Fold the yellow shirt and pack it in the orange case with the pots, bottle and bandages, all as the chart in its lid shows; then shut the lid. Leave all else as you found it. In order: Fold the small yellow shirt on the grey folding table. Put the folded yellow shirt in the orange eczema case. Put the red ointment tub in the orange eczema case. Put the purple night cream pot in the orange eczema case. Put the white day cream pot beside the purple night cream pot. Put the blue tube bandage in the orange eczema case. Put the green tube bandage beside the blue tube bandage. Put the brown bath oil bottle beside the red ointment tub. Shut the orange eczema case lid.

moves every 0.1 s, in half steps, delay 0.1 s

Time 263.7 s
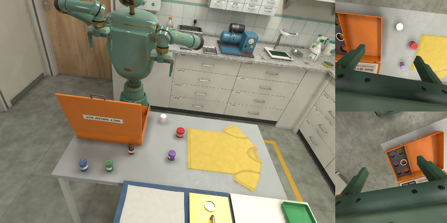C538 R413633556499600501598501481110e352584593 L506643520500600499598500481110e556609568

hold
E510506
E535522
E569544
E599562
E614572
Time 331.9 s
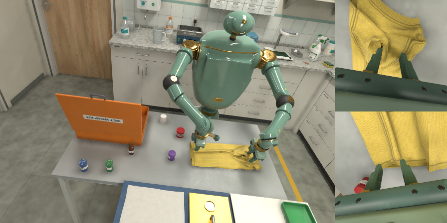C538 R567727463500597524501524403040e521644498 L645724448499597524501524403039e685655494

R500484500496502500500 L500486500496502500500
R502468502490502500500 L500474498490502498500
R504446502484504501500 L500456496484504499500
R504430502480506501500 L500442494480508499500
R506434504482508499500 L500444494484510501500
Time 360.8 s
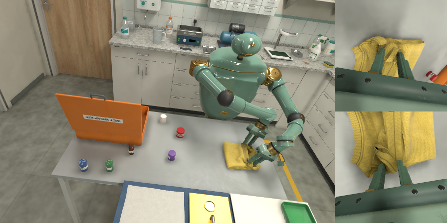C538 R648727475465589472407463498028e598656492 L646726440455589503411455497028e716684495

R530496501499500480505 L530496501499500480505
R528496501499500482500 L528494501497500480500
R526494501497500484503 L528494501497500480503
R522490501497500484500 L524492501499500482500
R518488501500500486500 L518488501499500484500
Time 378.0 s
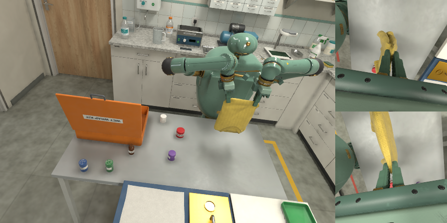C538 R596651476529596497494499400007e518622503 L631650474500600500495500400007e699601500

B495470500
B495466500
B494462500
B493459499
B493455499
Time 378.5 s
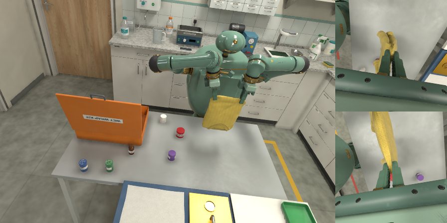C538 R580651479529596497494499400007e500622507 L615650477500600500495500400007e682601503

B493452500
B493451499
B492448499
B492446499
B492445499
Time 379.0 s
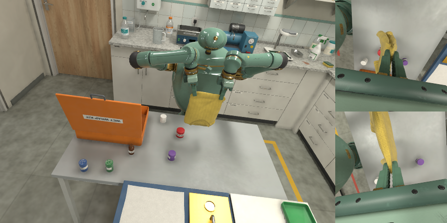C538 R551651484529596497494499400007e474622512 L586650483499600500495500400007e656601508

B491443499
B491442500
B491441500
B491442499
B491442499
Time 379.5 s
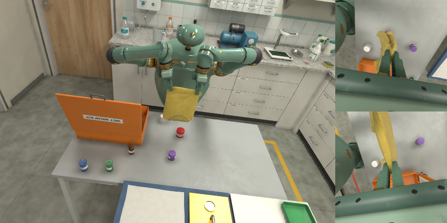C538 R519651491529596497493499400007e443622518 L554650489500600500494500400007e625601514

B491443499
B491443499
B491444499
B492446499
B492448499
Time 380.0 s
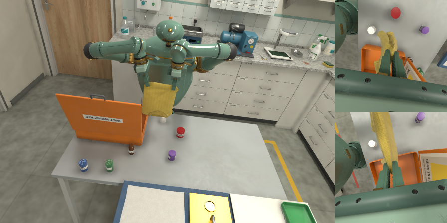C538 R487651497529596497493499400007e412622525 L523650495500600500494500400007e593601520

B492450500
B493453500
B494456499
B494459499
B494462500
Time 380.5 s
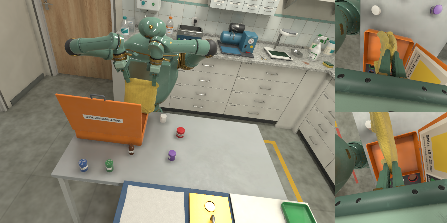C538 R464651502529596497493499400007e385622530 L499650500500600500494500400007e567601525

L502498502 B494465500
B495469499
B496474499
B497478500
B498482500
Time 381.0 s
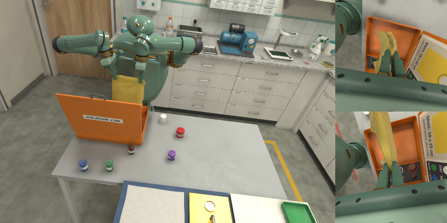C538 R445651505529596497493499400007e367622534 L481650503500600500493500400007e548601528

B498486500
B498491500
B499495500
hold
hold
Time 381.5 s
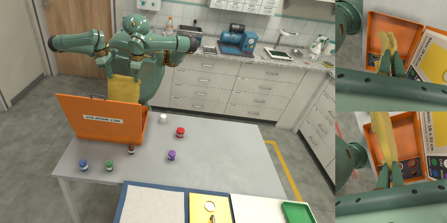C538 R439651507529596497493499400007e360622535 L474650505500600500493500400007e542601530

hold
hold
hold
hold
hold
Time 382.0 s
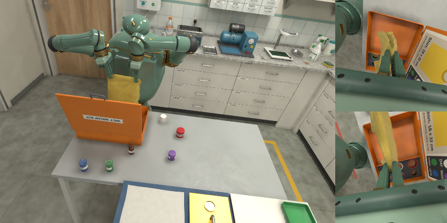C538 R439651507529596497493499400007e360622535 L474650504500600500493500400007e542601530

hold
hold
hold
hold
R500500500 L500500500
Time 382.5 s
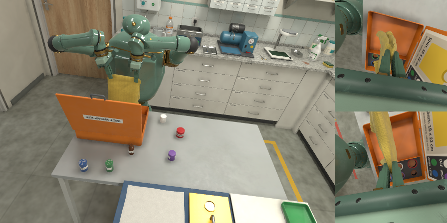C538 R439651507529596497493499400007e360622535 L475650504500600500493500400007e542601530

R500500494498500500500 L500500494498500500500
R501502486494498500500 L501502486494500500500
R503504474492498500500 L503504474492498500500
R504506464490498501500 L502506464490498501500
R504510460488498501500 L502510460488498501500
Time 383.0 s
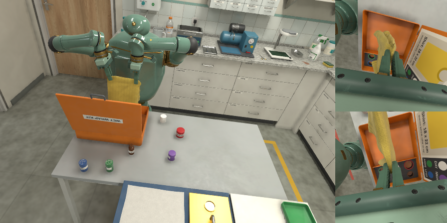C538 R440652502529596493494495400007e361622535 L475651500499600496494496400007e542602529

R502512460488500501500 L502512462486500501500
R502512462488500501500 L502512464488500501500
R502512464488498501500 L502514464490498501500
R502514464490498501500 L502516466490498501500
R502516466492500500500 L502516468490500501500
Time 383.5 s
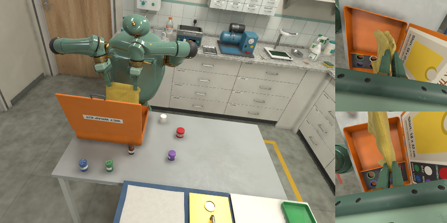C538 R440656491528595484495485401007e363624533 L475654489499599486495486401006e542606526

R502516468492500498500 L502516468492500500500
R500516470492500500500 L500516468492500500500
R500518468492500500500 L500520468492500500500
R500522468492500500500 L500522468492500500500
R502524468494500500500 L500524470494500500500
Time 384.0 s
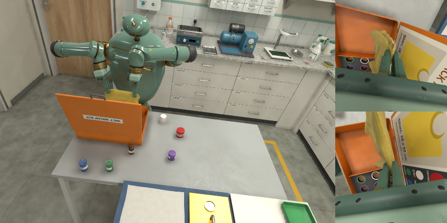C538 R441661482528593478495478403007e365627531 L476660480499598479495479402006e541611523

R500526470494500500500 L500526470494500500500
R501528472 L501528472494498500500
R501530476496500500500 L501530476
R499530482496500500500 L501530482496500500500
R499530486 L499532488
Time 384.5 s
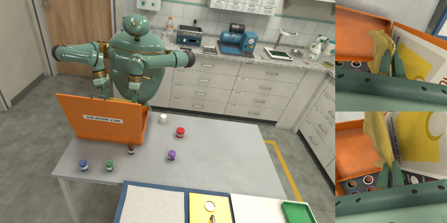C538 R441668475528593475495475403007e366631528 L476667473499597475495475403006e540617520

R500534492 L500534494
R500536494 L500538496
R500538496 L500536496
R500536500 L500534500
R500530508 L500528508
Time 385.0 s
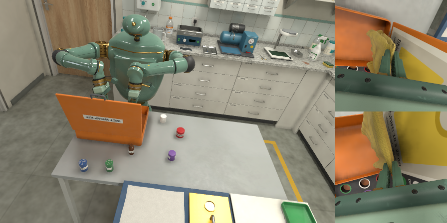C538 R441679472528592474495474404007e366637527 L476678470499597474495474403006e540622517

R501522516500500500500 L501524518502500502500
R501518528502500500500 L502520530
R502516538504500500500 L504516538504500500500
R502516544506500500500 L504514544506500500500
R502516544506500500500 L502516544506500500500
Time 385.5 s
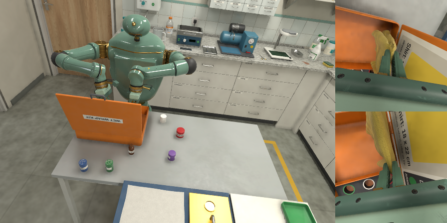C538 R441685477528593475495476403007e364640528 L476684476499597476495476403006e543625517

R502518540506500500500 L502518540506500500500
R502520536506500500500 L502518536506500500500
R502522534506500500500 L504520536508500500500
R502522534508500500500 L504522536508500500500
R502522534508500500500 L502522534506500500500
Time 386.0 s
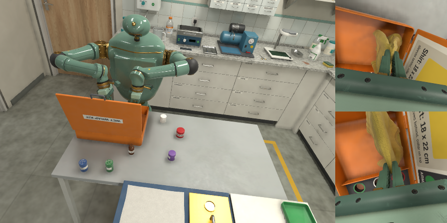C538 R442691489528594481495482402007e361643530 L477690487499598483495483402006e546626517

R502522532506500500500 L502524532506500500500
R502524530504498500500 L502524532506500500500
R502526530504498500500 L502524532506500500500
R502526530506500500500 L502524530506500500500e500500500
R501526528506500500500 L501526528e498506498
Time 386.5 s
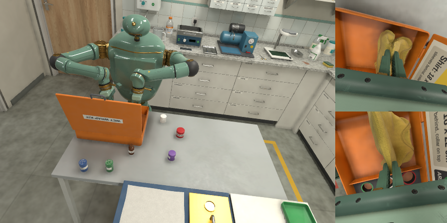C538 R442698497529595486495487401007e359647531 L477697495499599488495488401006e547628517

R501528528504500500500 L503528528504500498500e498512496
R501528526504500500500 L503528526504500500500
R501520520 L501520520504500500500
R501514514 L501512514
L500506508502500500500
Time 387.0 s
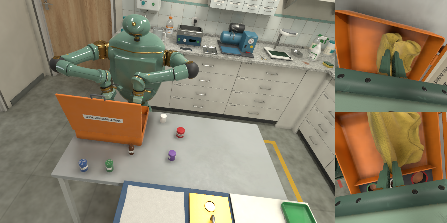C538 R442705504529595489495490401007e357651531 L478703501500600491495491401006e547630516

R500502502
hold
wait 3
L500500502
R500502504 L500502504
R500504508502500500500 L500506508
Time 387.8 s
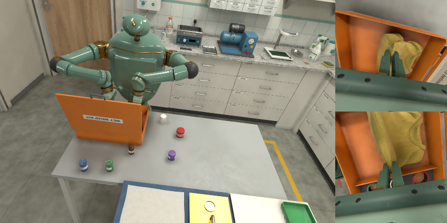C538 R443706504529595489495490401007e357651532 L478704502500600491495491401006e547631516

R501506510 L501506510
R501506510 L501506510
R501508510 L501506510502500500500
R501508510502500500500 L501508510
R501508510 L501508510
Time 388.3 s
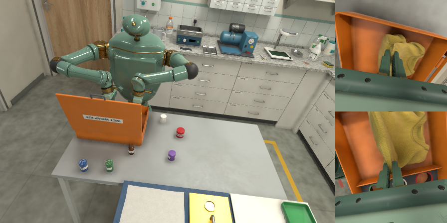C538 R443708506529595490495491401007e357653532 L478706504500600492494492400006e547632516

R501506510 L501506510
R498506508 L501506510502498500500
R498506508502500502500 L501506510
R500508508 L500508508502500500500
R503508510 L502508508
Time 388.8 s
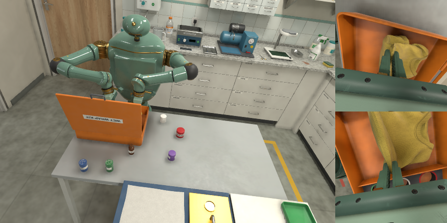C538 R443710509529595492494493400007e357654532 L478708507500600493495493400006e546633516

R501506510 L503506510
R501506510 L501506510
R500508508502500500500 L501508510
R500508508 L501508510502500500500
R500508508 L500508508
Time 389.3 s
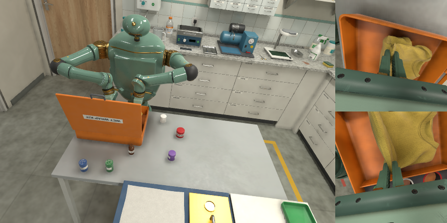C538 R443712511528596492494494400007e357655532 L478711509500600493495493400006e546634516

R500506508 L500508508
R501506510502500500500 L501508510
R501508510 L501506510502500500500
R500508508 L500506508
R500508508 L500508508
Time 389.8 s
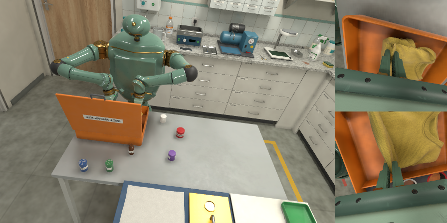C538 R443714513529596493494495400007e357656532 L478713511500600495495495400006e546635515

R501508510 L501508510
R501508510502498500500 L501506510
R500508508 L500508508502500500500
R500508506 L500508508
R500508508 L500508508
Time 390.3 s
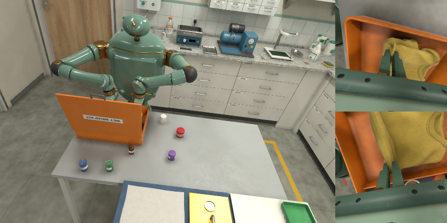C538 R443717515529596494495496400007e357658533 L478715513500600496494496400006e546637515

R500508508502500500500 L500508508
R500508508 L503508510
R500508508 L503508510502500500500
R501508510 L500508508
R500508508 L500508508
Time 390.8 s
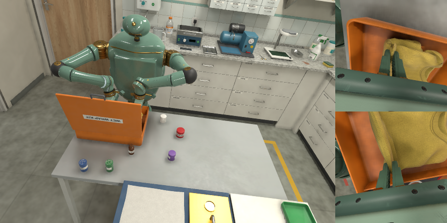C538 R443719517529596495495497400007e357660533 L478718515500600496494496400006e546638515

R500508508502500500500 L500508508
R500508508 L500508508502498500500
R500508508 L500508508
R500508508 L500508508
R500508508 L500508508
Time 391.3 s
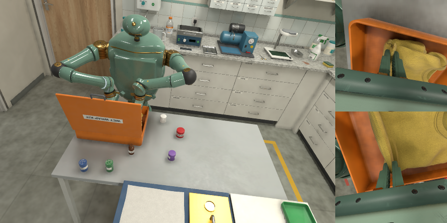C538 R443722519529596496495497400007e356661533 L478720517500600497495497400006e545640514

R500508508 L500508508502500500500
R500508508502500500500 L500508508
R500510508 L500508508
R500510508 L500508508
R500508508 L500508508
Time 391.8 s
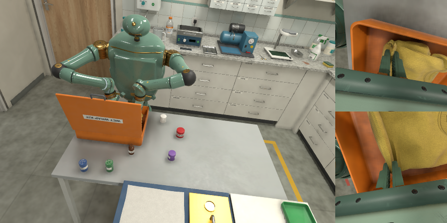C538 R443724521529596497495498400007e356663534 L478723519500600498495498400006e545642514

R500508508 L500510508502500500500
R500508506502500500500 L500510508
R500510506 L502508508
R500510508 L502508508
R500508508 L500508508
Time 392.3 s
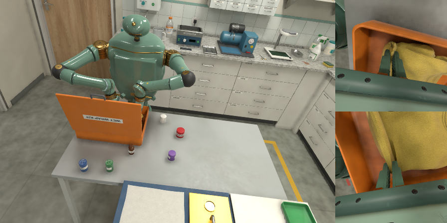C538 R443727522529596498495499400007e356664534 L478725520500600499495499400006e545643514

R500508508 L500508508502500500500
R500510506 L500508506
R500510506502500500500 L500510506
R500508506 L500508506
L500504504
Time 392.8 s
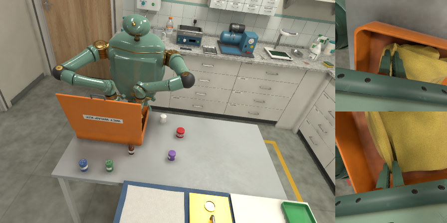C538 R443730524529596498495500400007e356666535 L478728522500600500495500400007e544645513

hold
hold
R500500502 L502500502
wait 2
R498502502
hold
R500500502
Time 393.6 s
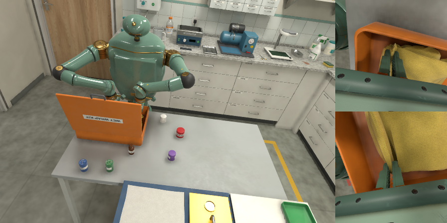C538 R443730524529596498495500400007e356667535 L479729522500600499495499400007e544646513

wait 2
R500500502500500500516 L500500502500500500517
R500496508 L500496508
R499490514500500500512 L501490512500500500507
R497484512 L501484512
R496482508500500500505 L500480508500500500504
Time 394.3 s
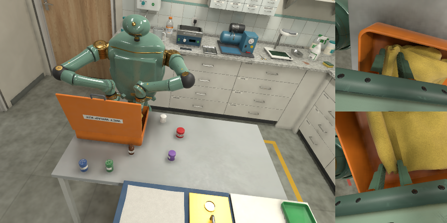C538 R443729526529596498495500400027e356666535 L479728524500600499495499400028e544645513

R496478504 L500478504
R496478502 L500478504
R496478502 L500478502
R496478502 L500478500
R496478502 L500480500
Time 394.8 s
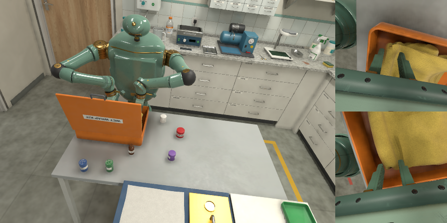C538 R442724527529596498494500400032e355663535 L479723525500600499495499400032e545641514

R496480502 L500480502
R496480502 L500478502
R496480500 L500480500
R498486500 L500488500
hold
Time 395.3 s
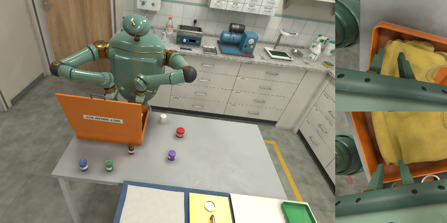C538 R441718527529596498494500400032e353660536 L479717525500600499495499400032e545636515

hold
hold
R494488496500500504500 L504490496500506500500
R487476489501500510500 L507478490500512500507
R477458481501500518500 L515462481498522500500
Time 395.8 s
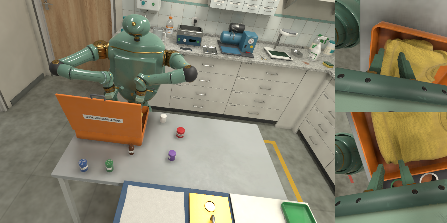C538 R440717527528596498494500400032e353659536 L479715524500600500493500400032e546636515

R467446476501500524500 L521452475496528500505
R463440474501500526500 L523450473496530500500
R461442478501500526500 L525454473496530500505
R459448482501500522500 L527464475496530498500
R459454486503500516500 L531472476496530498503
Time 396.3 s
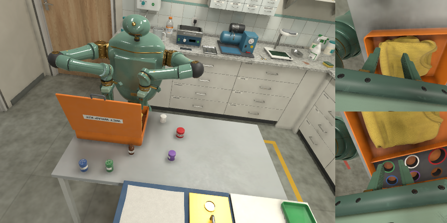C538 R431702520506600499494499400032e356644533 L485703517499600497466496406048e554630519

R460464492501498510500 L531484478496528498500
R460470498500498504505 L533494482496528496500
R456472502500498502500 L537498484494528496500
R454474504500498502504 L539498484494528496504
R454476504500496502500 L539500484494528496500
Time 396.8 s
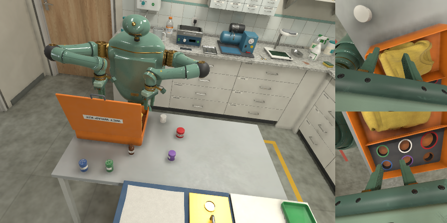C538 R419693518500600500496500400040e351636538 L495700512500600493442494419055e564632524

R450476505500494500500 L541502482494528496500
R446476507500494500500 L543502482494528496500
R444478507500494502505 L543502484494528496504
R444478507500494502500 L545502484494528496500
R440480509500492500503 L549504483494528494500
